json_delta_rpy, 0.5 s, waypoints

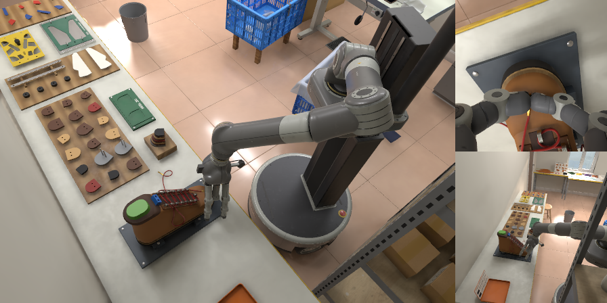R 602 226 72, 21 10 -97, -8 99 8, 0, tips 0 -12 158, 30 101 174, 0 8 160, -30 101 174. Base. Camera 701 771 1128, -16 -55 -82, -98 21 5

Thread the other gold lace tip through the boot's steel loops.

{"arm": {"position": {"x": 0.2, "y": 0.0, "z": 0.2}, "grip": 0.04, "thumb": {"thumb_x": 0.0, "thumb_y": -3.6, "thumb_z": 0.2}, "index": {"index_x": 0.0, "index_y": 10.0, "index_z": -6.0}, "middle": {"middle_x": 0.0, "middle_y": 5.2, "middle_z": 0.3}, "ring": {"ring_x": 0.0, "ring_y": 10.0, "ring_z": -6.0}}}
